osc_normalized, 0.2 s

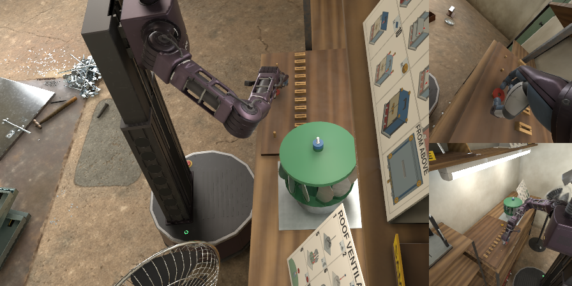R 387 -24 28, -1 0 -100, 28 96 0, 12, tips 14 22 91, 14 55 92, 5 37 55, -8 35 49, -18 34 44. Base. Camera 379 -1284 1356, -13 62 -77, 98 -2 -18

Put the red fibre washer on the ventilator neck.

[0.003, -0.001, 0.053, 0.000, 0.000, 0.000, 1.00, 0.000, 0.000, 0.000, 0.000, 0.000, 0.000, 0.000, 0.000, 0.000, 0.000, 0.000, 0.000, 0.000, 0.000, 0.000, 0.000, 0.000, 0.000]
